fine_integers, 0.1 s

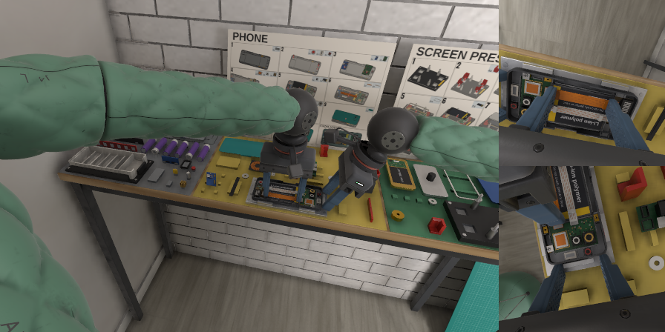R 712 290 19, -1 39 -92, 100 3 0, 46. L 690 394 25, 0 0 -100, -3 100 0, 66. Camera 190 362 488, 77 17 -62, 24 -97 3
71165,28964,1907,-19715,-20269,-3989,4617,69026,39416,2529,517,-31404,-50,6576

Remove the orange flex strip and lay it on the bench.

70815,30405,1555,-19531,-20014,-4350,4591,69050,39461,2994,526,-31414,-38,5395
